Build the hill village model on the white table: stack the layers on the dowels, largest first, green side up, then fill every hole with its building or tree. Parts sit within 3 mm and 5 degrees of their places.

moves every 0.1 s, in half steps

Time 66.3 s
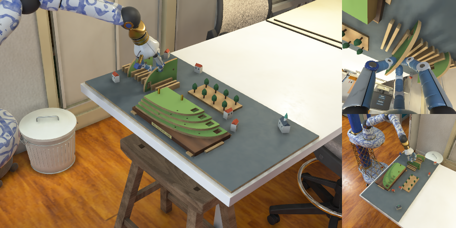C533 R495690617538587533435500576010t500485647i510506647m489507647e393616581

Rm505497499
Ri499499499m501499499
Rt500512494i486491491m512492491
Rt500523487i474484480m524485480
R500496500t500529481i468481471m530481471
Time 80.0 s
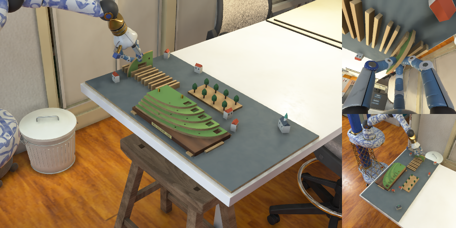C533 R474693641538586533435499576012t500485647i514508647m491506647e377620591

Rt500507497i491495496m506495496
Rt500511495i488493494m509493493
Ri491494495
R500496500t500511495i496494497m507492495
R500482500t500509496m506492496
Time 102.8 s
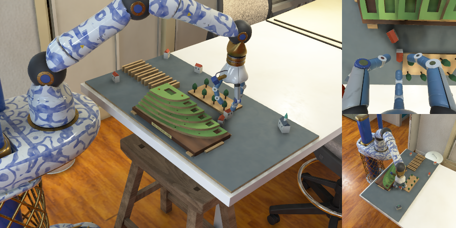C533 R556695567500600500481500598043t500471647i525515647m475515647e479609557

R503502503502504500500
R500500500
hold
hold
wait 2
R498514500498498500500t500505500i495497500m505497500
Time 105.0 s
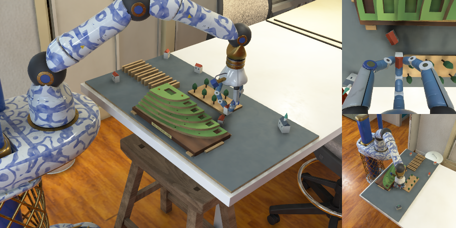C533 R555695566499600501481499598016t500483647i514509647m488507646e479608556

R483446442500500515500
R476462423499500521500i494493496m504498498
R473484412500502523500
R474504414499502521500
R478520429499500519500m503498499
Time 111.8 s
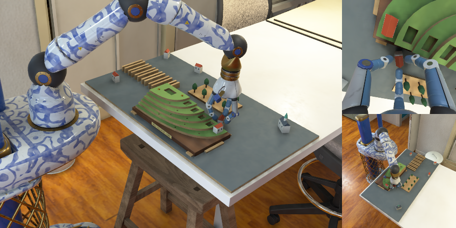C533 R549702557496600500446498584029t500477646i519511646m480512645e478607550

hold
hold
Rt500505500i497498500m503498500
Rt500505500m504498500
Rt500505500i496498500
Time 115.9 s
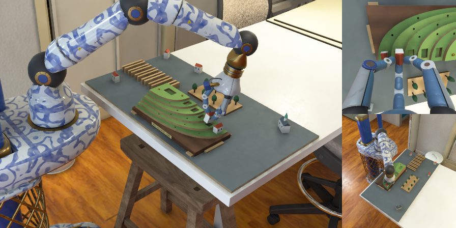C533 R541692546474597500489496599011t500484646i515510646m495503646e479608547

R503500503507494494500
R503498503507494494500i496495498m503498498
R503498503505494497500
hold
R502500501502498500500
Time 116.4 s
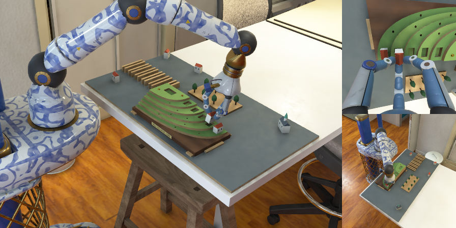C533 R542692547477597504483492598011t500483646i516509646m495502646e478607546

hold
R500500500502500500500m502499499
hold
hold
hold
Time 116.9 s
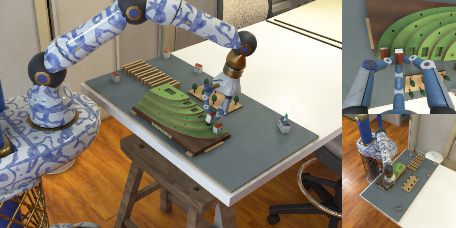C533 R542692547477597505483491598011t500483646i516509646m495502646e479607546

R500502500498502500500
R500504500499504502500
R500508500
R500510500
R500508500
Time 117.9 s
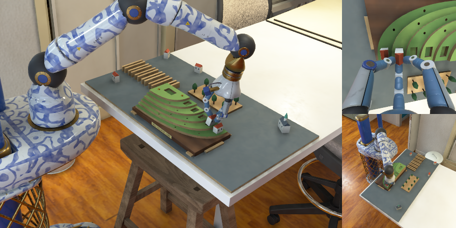C533 R542695547482598503485494599011t500483646i516509646m496502646e478607546

R488500501496500474500
R490500501496500474500e456454513
R494500501498500484500
R496502501
R498504499
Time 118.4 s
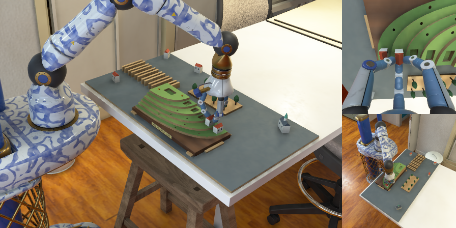C533 R541696548496600501485498599011t500483646i516509646m496502646e470598548

R500504500
R500502500
hold
hold
hold
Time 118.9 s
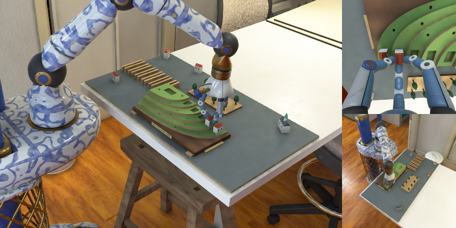C533 R541696548496600501485498599011t500483646i516509646m496502646e470598548

R500500500t500502499i497498498m501499499
R500502500t500501500i499500500m501500500
Rt500499500i501500500m499501500
Rt500498500i502501500m498501500
Rt500497500i502501500m497501500
Rt500497500i503501500m497502500
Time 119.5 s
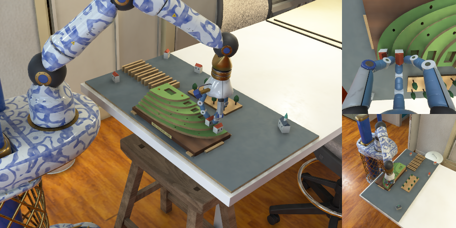C533 R541697548496600501485498599014t500481646i517511646m494503646e470598548

R500492500t500495500i505502500m491505500
R499480502t500497500i503501500m488507501
R499462511500504500500i501500500
R498448525500510500500i499500500m493504501
R497448554500520500500
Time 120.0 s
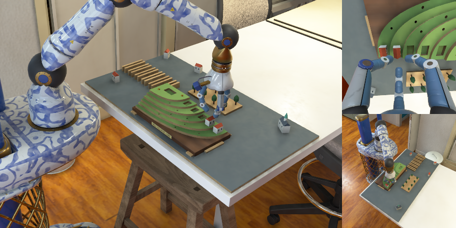C533 R540689550496600501488498599029t500477646i521512647m482510647e468596549

R495456580500530500500i499500500m498501500
R493470595498536499500
R492484599500538498500
R494494598500538500500
R494498597500538500500
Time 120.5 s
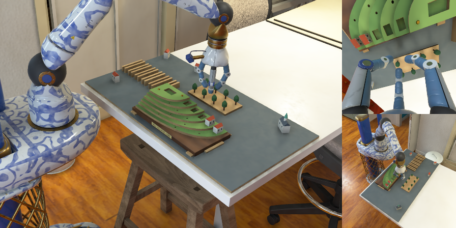C533 R539682574498600501520499598029t500477646i520512647m480511647e465595560

R494500597500538500500
R492500599500538500500
R494500598500538498500
R494502598500538498500
R492504599501538498500
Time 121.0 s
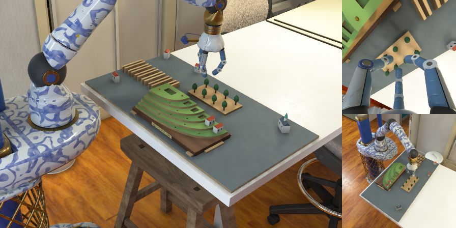C533 R538682600499600501553500585029t500477646i520512647m480511647e465599573

R494510597502538500500
R494514597500538500500
R494518598500538498500
R494524598500538498500
R494528597500538498500
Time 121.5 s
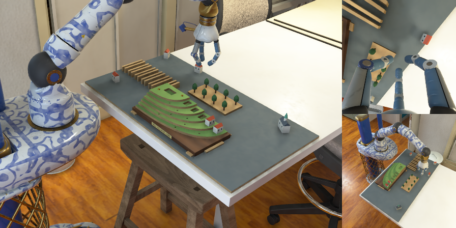C533 R537687626499600500579500561029t500477646i520512647m480511647e467609588

R495532592501536498500
R494532582501532498500
R495530561501524498500
R496524542502516500500
R500514523502508500500
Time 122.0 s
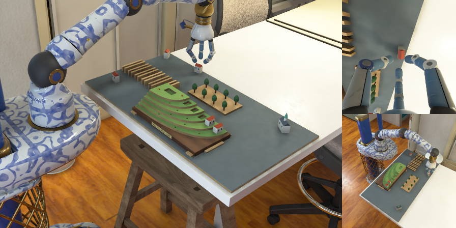C533 R536694645500600500592500539029t500477646i520512647m480511647e470623599

R500504508502504500500
hold
hold
R502500500
hold
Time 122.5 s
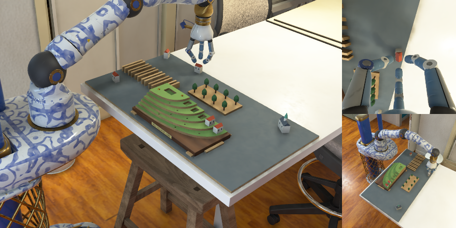C533 R536695647501600500593499537029t500477646i520512647m480511647e470624599

hold
hold
R500516500498498500500t500497500i502501500m498502500
R500530500
R500534500
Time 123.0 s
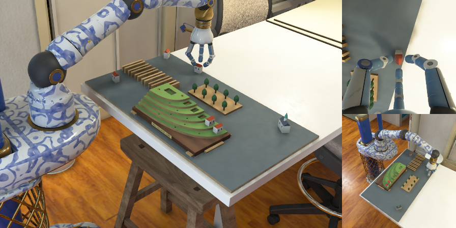C533 R536699647500600499592500538033t500475646i521512647m479513647e470626600

R500530498
R500518498
R500506500
hold
hold
Rt500504500i496497500m504497500
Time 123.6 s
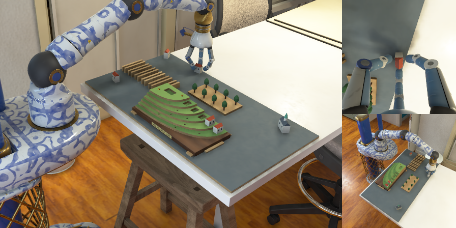C533 R536702646500600500592500538034t500474646i522513647m478513647e470626600

hold
Rt500504500i496497500m504497500
Rt500504500i495498500m505497500
Rt500504500i495498500
Rt500504500i495498500m505497500
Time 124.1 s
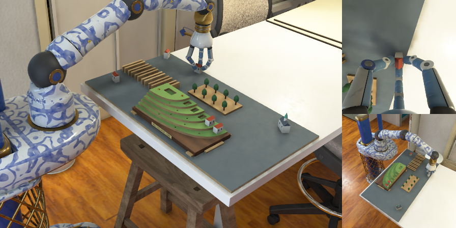C533 R536702646500600500592500538020t500481646i515509647m485509647e470626600

Rt500504501i495497500m505497500
Rt500499500i500499500m505497500
R500500500t500502499i496497498m503498498
Rt500505497i493495496m505497496
R499490496500498500500m503498497
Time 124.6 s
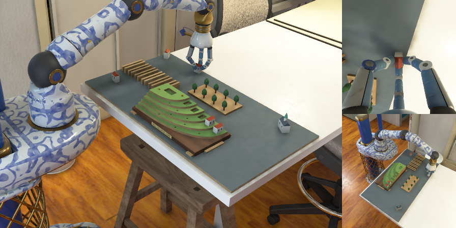C533 R536702646500600500592500538016t500482646i513509647m489506646e470626600

R499470488500494500500t500506498m503498498
R501452471502488501500i495495497m502499500
R501442448503480503500i495494497
R501442430503472505500
R500452418503466505500
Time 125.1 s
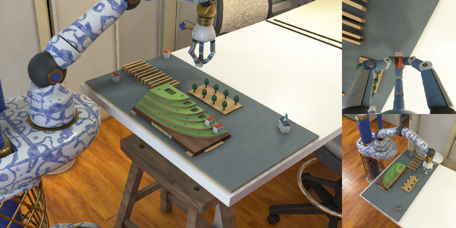C533 R536690634498600502584500554015t500482647i513509647m489506646e469615593

R500464411503464505500
R502476409504462507500
R502486411504462507500i496493497
R502494411501462506500
R500496411501464506500
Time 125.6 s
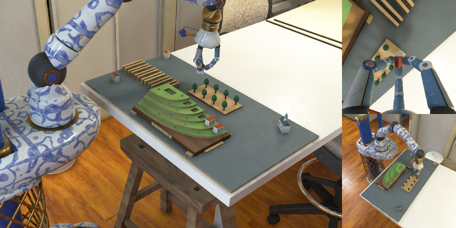C533 R535685611492600504560501580015t500482647i513508647m489506646e468603578

R500498409504464507500
R500500409504462507500
R500500411504462507500
R500500411503464505500
R502500411503464505500
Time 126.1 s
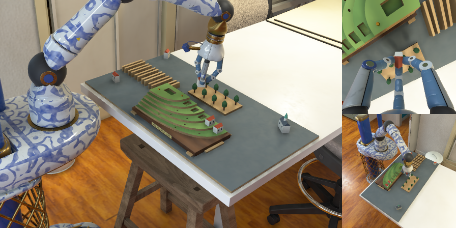C533 R535685587485599505530500595015t500482647i513508647m489506646e469599565

R500500411501462506500m501500500
R500502411502462508500
R501502413504464507500
R502504411503464505500
R502506417503466505500
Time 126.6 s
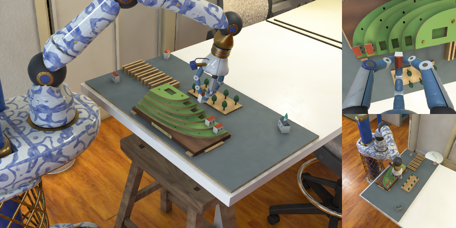C533 R534686563479598502497497600015t500482647i513508647m489506646e471599554

R499510430503470505500
R499514449501478504500
R499518471500488502500
R501518487500494500500
R501510496
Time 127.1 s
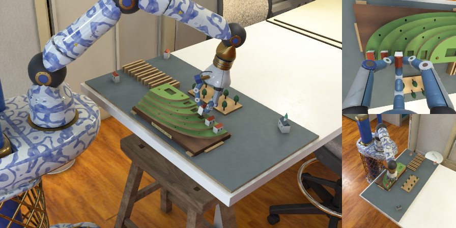C533 R534690553476597501482495598015t500482647i513508647m489506646e473601549

hold
R500500500m500499499
hold
hold
hold
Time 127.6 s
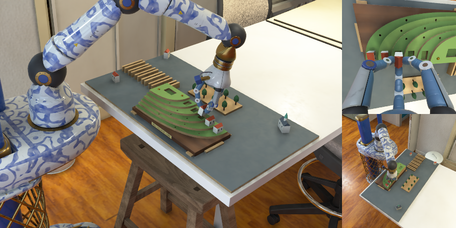C533 R534690553476597501482495598015t500482647i513508647m489506646e473601549

hold
R499504502498498499500
R499508502t500504498i496495498
R499508502498498499500
R500508500
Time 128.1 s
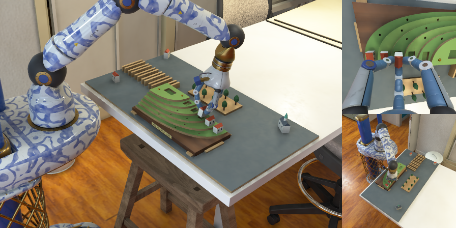C533 R534692553477597499481497598015t500482647i513508647m489506646e473601550

R500508500
R502508500
R504504501
R504500501500500498500
R500500500499500488500
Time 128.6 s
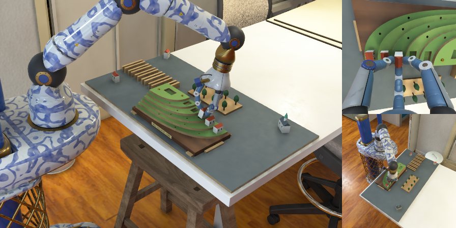C533 R535693554479598498481498598015t500482646i513508647m489506646e474602550

R494502501497500478500
R490502501496500474500t500505498m502500499
R490502501496500474500
R494502501498500484500
R496504501
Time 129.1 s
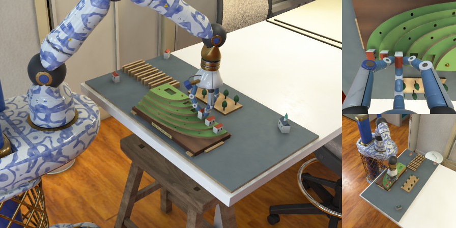C533 R533694554497600495481504598015t500482646i513509647m489506645e464593551

hold
R498504500
hold
R500502500
Rm500499500e500500506
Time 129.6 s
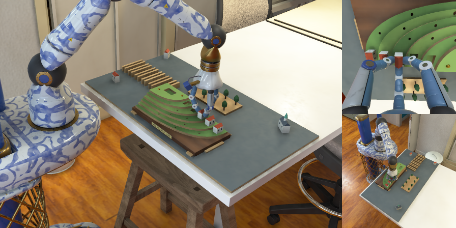C533 R533695554497600495481504598015t500482646i513509647m489506645e464593551

hold
hold
Rt500503499i497496498
R500502500t500501500i499499500
Rt500499500i501500500m500501500
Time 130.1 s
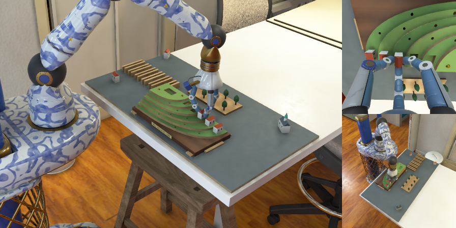C533 R533695554497600495481504598016t500481647i513509647m489505645e464593552

Rt500499500i501501500m499501500
Rt500498499i502501500m498502500
Rt500498499i503502500m497502500
R500494500t500496499i505503500m496502500
R498482500500498500500i506503501
